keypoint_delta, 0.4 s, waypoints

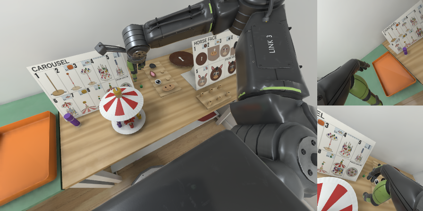R -111 352 425, -7 100 -2, -20 1 98, 38, tips 15 20 124, 24 73 126, 6 73 126, -10 40 66, -21 40 59. L -570 185 -31, 0 100 -1, 48 -1 -88, 96, tips 15 12 123, 21 -106 124, 4 -106 125, -13 -107 122, -28 -104 102. Base. Head -29 54. Camera 582, 0 81 58, 100 0 0

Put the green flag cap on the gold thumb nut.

R509569582511497494471499466t499501500m500500500r500501499l500500500 L500500499500501501500499501 B500500500 E500500
